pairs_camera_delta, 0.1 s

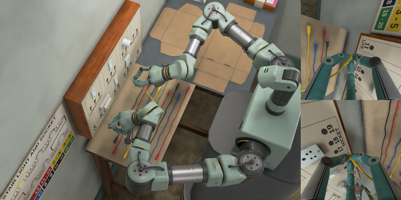R -60 -85 1738, -83 17 54, 21 98 1, 8, tips 0 -14 147, 12 5 145, -9 5 144. L -154 110 1629, -67 24 70, -70 12 -71, 9, tips 0 13 146, 11 -5 145, -10 -5 145. Base. Camera 1660, 0 -49 -87

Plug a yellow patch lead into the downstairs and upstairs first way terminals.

R: position x=-5 y=+4 z=-47 rotation rx=-4.8 ry=-5.4 rz=-1.5 grip=-8 thumb thumb_x=+0 thumb_y=+0 thumb_z=+0 index index_x=-8 index_y=-1 index_z=-4 middle middle_x=+7 middle_y=+0 middle_z=-3 | L: position x=+4 y=-16 z=-34 rotation rx=+8.2 ry=+2.6 rz=+6.6 grip=-9 thumb thumb_x=+0 thumb_y=+0 thumb_z=+0 index index_x=-8 index_y=+0 index_z=-3 middle middle_x=+7 middle_y=+1 middle_z=-3 | base forward=+0 left=+0 turn_left=+0.0
